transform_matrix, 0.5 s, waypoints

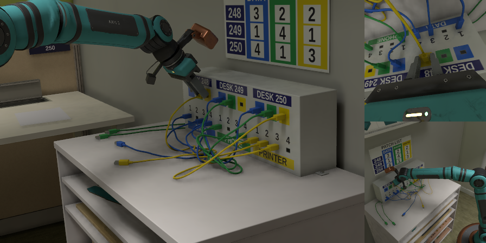R 916 106 145, 58 -18 -79, 29 96 0, 25. Camera -194 -963 436, 67 70 -24, 71 -70 -6
matrix: -0.760 0.290 0.582 0.916 0.229 0.957 -0.177 0.106 -0.608 -0.001 -0.794 0.145; gripper: 0.025

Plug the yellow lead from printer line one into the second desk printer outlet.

matrix: -0.794 0.022 0.608 0.850 0.016 1.000 -0.016 0.117 -0.608 -0.003 -0.794 0.184
